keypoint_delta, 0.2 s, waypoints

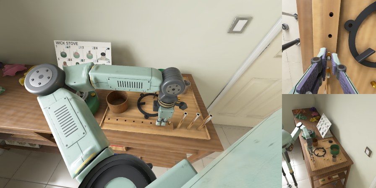R 97 442 243, 0 100 0, 6 0 100, 11. Base. Head -28 46. Camera 507, 0 72 69, 100 0 0

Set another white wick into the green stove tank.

R501499501498500503497500494 B500500500
